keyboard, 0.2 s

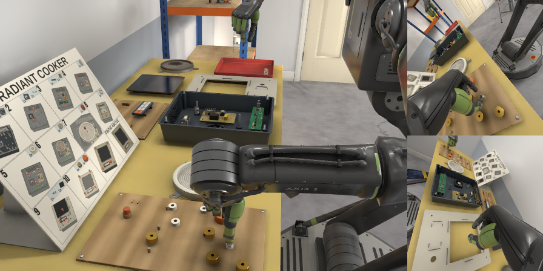R 149 310 1280, -1 100 0, -68 -1 -74, 6, tips 15 32 125, 16 61 125, 6 43 74, -10 41 66, -22 39 59. L 47 461 504, -1 100 0, -18 0 -98, 12, tips 15 -28 124, 15 -66 126, 7 -44 74, -10 -40 66, -21 -39 60. Base. Camera 506, 0 47 88, 100 0 0

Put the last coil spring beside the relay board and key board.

L> a1 f9 w1 e1 l1 z4 thumb 0 3 0 index 0 -2 -1
